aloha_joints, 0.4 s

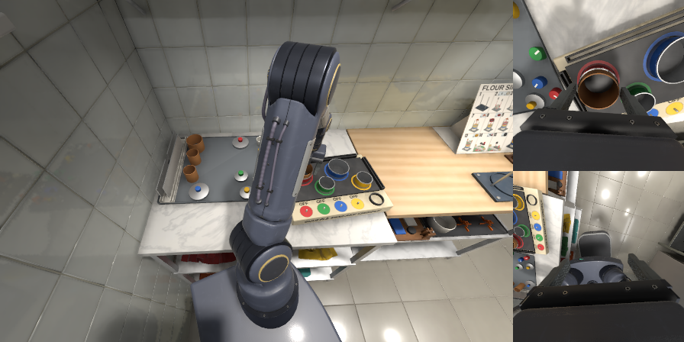R joints -33 16 10 68 -18 109 39, 369 -79 463, 0 0 -100, 0 -100 0, 110. L joints 6 20 -38 107 -4 44 14, 346 457 105, 0 0 -100, 79 -61 0, 83. Torso joints 530. Base. Head 68 52. Camera 0 71 717, 23 57 -79, 93 -37 0
[0.113, 0.354, -0.660, 1.864, -0.067, 0.763, 0.239, 0.75, -0.572, 0.280, 0.182, 1.188, -0.321, 1.909, 0.681, 1.00, 0.530, 0.000, 0.000, 0.000, 1.186, 0.909]

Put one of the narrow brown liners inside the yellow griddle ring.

[0.067, 0.280, -0.684, 1.850, -0.116, 0.847, 0.269, 0.56, -0.572, 0.279, 0.182, 1.189, -0.321, 1.909, 0.681, 1.00, 0.530, 0.000, 0.000, 0.000, 1.184, 0.908]
